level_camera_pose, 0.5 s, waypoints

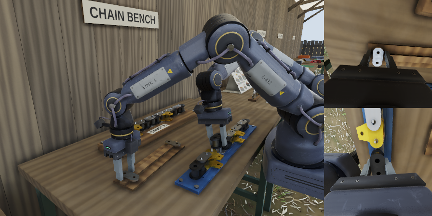R 195 336 691, 16 98 -12, -78 20 59, 36. L -121 367 562, 0 100 0, 56 0 83, 40. Base. Camera 397, -1 28 96, 100 2 0
R549584423516598488422520559036 L470592391500600500556500583040 B500500500

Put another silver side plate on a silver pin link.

R549584422500600501420500561000 L470592390500600500555500584000
